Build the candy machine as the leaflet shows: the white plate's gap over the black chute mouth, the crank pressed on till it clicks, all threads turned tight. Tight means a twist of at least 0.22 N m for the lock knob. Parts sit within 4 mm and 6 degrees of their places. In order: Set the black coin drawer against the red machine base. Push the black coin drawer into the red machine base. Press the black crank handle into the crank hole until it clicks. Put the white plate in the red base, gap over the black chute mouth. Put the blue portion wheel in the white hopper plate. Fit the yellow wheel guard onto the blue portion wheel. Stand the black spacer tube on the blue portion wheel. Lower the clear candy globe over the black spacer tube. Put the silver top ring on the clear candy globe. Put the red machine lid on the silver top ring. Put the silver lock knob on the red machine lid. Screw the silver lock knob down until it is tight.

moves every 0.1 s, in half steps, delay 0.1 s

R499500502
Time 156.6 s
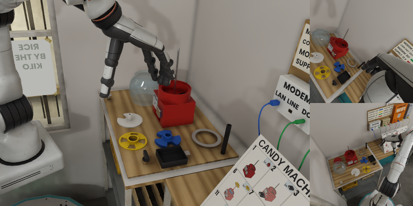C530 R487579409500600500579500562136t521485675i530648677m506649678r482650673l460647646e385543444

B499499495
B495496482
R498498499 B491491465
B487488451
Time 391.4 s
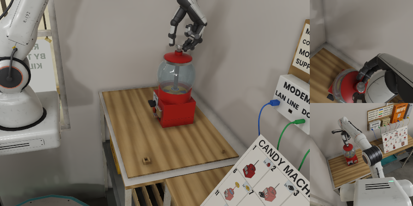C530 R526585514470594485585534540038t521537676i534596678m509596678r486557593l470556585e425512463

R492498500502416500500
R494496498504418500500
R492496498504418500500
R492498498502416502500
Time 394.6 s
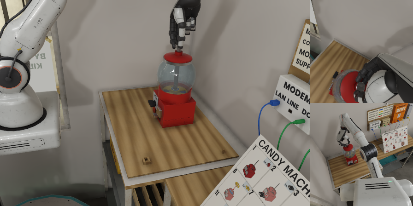C530 R525585514499594466498534594024t521543676i534587677m508590677r486559582l470558574e434518465

R504498498502586496500t502516496r499502498l500501498
R504498498502584496500
R504498496500582496500
R504498494500584498500
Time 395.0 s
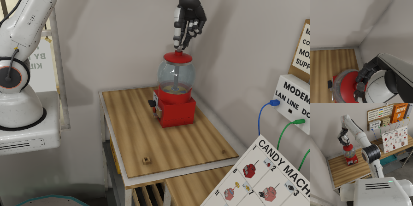C530 R525585514479594474555533576024t521544676i534587677m508590677r486560580l469559572e428513463

R504498494500584498500
R502498494500584498500
R502498492498584498500
R502498492498586498500
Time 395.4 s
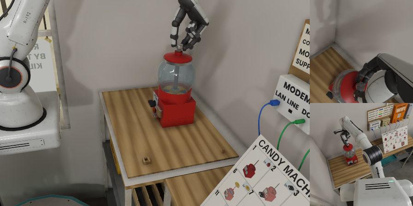C530 R526585514467594491590534529024t521544676i534588678m508590678r486560580l469559572e423511463

R500498492498588498500i498494498r500501499
R499498490498592500500
R497498490496598500500
R495498490496602500500
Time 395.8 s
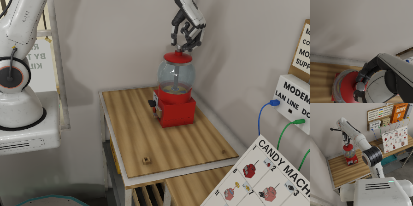C530 R526585514469594514587534464024t522544676i533588677m508590677r486561579l469559572e423511465

R493498490498604500500
R493498490498608502500
R491498490498612502500
R490498493498612502500
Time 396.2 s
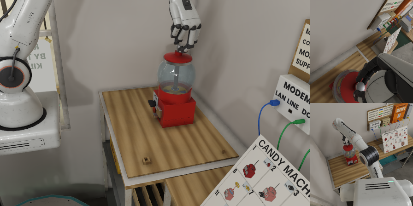C530 R527585513489594531535533412024t522544676i533588677m508590678r486561579l469559572e428515470

R490498495500610504500
R490498497500610504500
R490498499500612504500
R490498501500610502500
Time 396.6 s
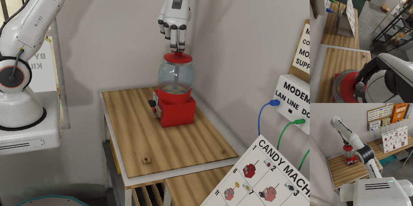C530 R526585513516594529457533416024t522544676i533588677m508590678r486561579l469559572e437522474

R490498503502606502500
R490498503502600502500
R492498502502592502500
R494498504502586500500
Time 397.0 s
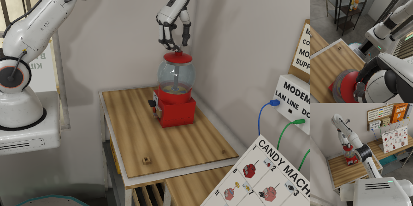C530 R525585512531595509410532471024t521544676i533588677m508590678r486561579l469559572e443527474

R496498504502574500500
R496498502504558500500
R496498500504538500500
hold
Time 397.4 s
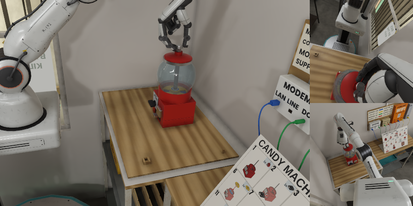C530 R525585513532595493407532519024t521543676i533588677m508590678r486561579l469559572e444527473

R498498498502502500500
R498498498502500500500
Rt501515496
Rt501507498i500497499m500496498
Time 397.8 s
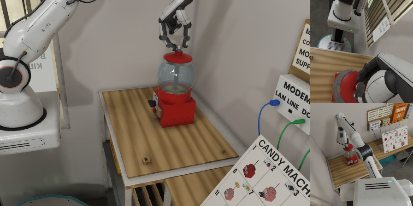C530 R525585513531595492408532522024t521544676i533588677m508590678r486561579l469559572e444527472

Rt500499500i500501500m500500501
R498498498500486500500m500501500
R498498496500468500500t500499500i500502500m500502500
R500498492500446500500t500498500i500502500m500502499
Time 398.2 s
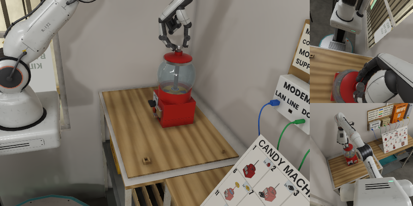C530 R525585513532595496406532511028t522541676i533589677m508592678r486561579l469559572e443527473

R499498490500428500500t499497500i500503500m500504500
R502498492500416500500t499495500i500505500m500504500r500499502l500499502
R504498492500408500500i500505500r500497509l501497507
R504498492498400500500t500498500m501501500r500498507l501498505
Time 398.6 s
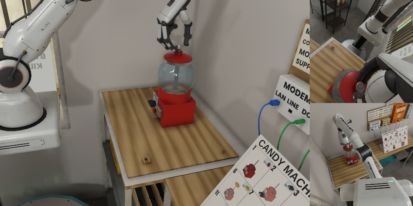C530 R526585513528594517417533456037t521537676i533594677m508596678r486559582l469558574e441526474

R504498492498394498500r500499504l501498508
R506498496498390498500r500497505
R508496498498388500500r500497505l501499506
R508498498498388498500l501500503
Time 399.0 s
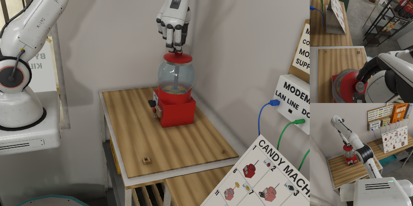C530 R526585513507594533477533409038t521536676i533596677m509596678r486556590l469556582e434520473

R508498500498388498500r500501502l501500502
R506496502500388498500r500501502
R504496504500390498500r500501502
R502496506502390496500
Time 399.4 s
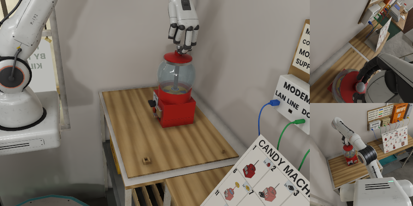C530 R526585513479594527553534422038t521536676i533596677m509596678r486556593l470556584e427514469

R502496506502392496500
R502494504502396496500
R500496506502402496500
R496496506502408496500
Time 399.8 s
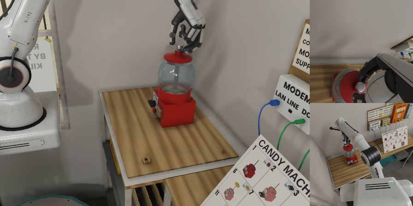C530 R526585514466594505593534483038t521536676i533596677m509596678r486557593l470556584e423511465

R496496504502410498500
R496496502504414498500
R496498502504416498500
R494496502502418500500
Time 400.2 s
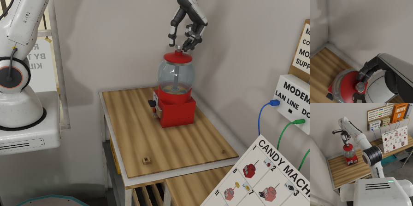C530 R526585514471594484583533544038t521536676i533596677m509596678r486557593l470556584e424512463

R492496502502418500500
R492498500502418500500
R492498498502418500500
R492498498502416502500
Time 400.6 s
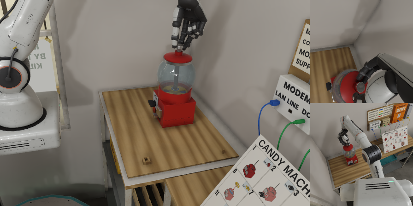C530 R525585514486594470542533585038t521536676i533596677m509596678r486557593l470556584e429514463

R492498496502416502500
R492498496502416502500
R492498494500416502500
R492498494500416502500
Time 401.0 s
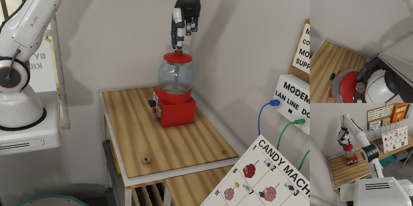C530 R525585514507595468483532593038t521536676i533596677m509596678r486557593l470556584e435518465

R494498494498422502500
R496498494498436502500
R496500494498454504500
R496498496498476502500
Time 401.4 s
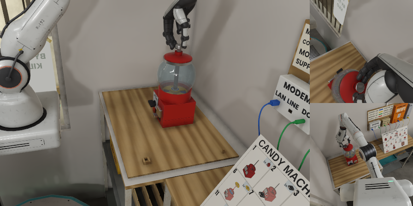C530 R525585513521595475441532574038t521536676i533596677m509596678r486557593l470556584e440523468

hold
R498498498
R500500496500502502500
hold
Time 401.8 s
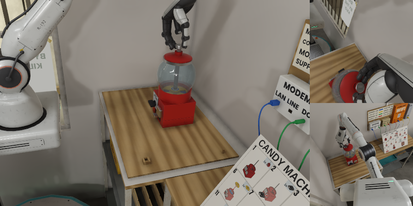C530 R525585513521595475438532572038t521536676i533596677m509596678r486557593l470556584e440523469

R498498498
Rt500504500i500497500m500496500
Rt500509500i500492500m500490500
Rt500511500i500490500m500489500
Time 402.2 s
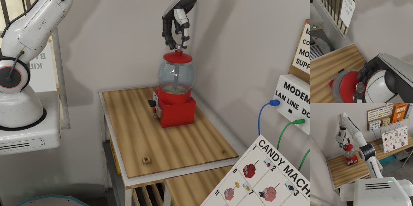C530 R525585513521595475439532572031t521540676i533593678m509592678r486557593l470556584e441523469

Rt500501500i500501500m500500499
Rt501509497i500500499m499497497r500501498l500500498
Rt502521493i499495497m499491495r500500496l500500496
Rt503529490i498489496m499487495r500500496l501500496
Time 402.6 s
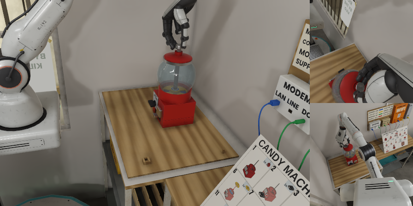C530 R525585513521595475439532572025t522543676i533589677m509591677r486557592l470556583e441524469

Rt502526491r500500496l501501496
Rt502527491i499490498m500485495r500500496l501501496
Rr500501496
Rr500501496l500501497
